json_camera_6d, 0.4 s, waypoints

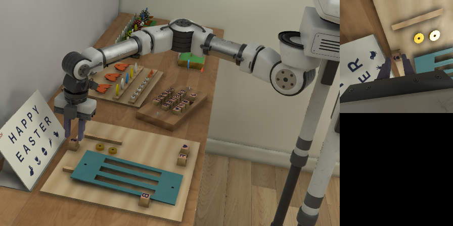R -283 64 1487, -13 87 48, 96 22 -15, 30. Base. Camera 1661, 13 -87 -48
{"arm": {"position": [-0.283, 0.064, 1.487], "rotation": [0.235, -0.443, 0.865, 0.964, 0.223, -0.148], "gripper": 0.030}, "base": [0.000, 0.000, 0.000]}

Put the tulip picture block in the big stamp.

{"arm": {"position": [-0.286, 0.081, 1.495], "rotation": [0.226, -0.446, 0.866, 0.966, 0.219, -0.140], "gripper": 0.030}, "base": [0.000, 0.000, 0.000]}
